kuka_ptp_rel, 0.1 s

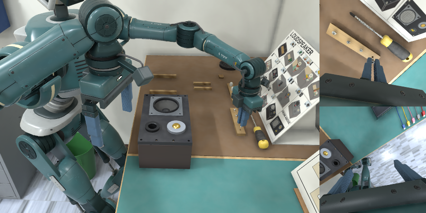R joints 123 63 -89 104 -66 115 -133, 382 -313 309, 0 0 -100, 0 -100 0, 110. L joints 88 16 -93 49 -89 85 76, 616 142 51, 1 -1 -100, 67 -74 1, 8. Torso joints 321. Base. Camera 638 -690 656, -31 76 -57, 93 38 0

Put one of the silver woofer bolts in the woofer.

L: PTP_REL {A1 1.82, A2 0.67, A3 0.60, A4 1.41, A5 0.60, A6 1.92, A7 0.73}
L: GRIP(0.0)
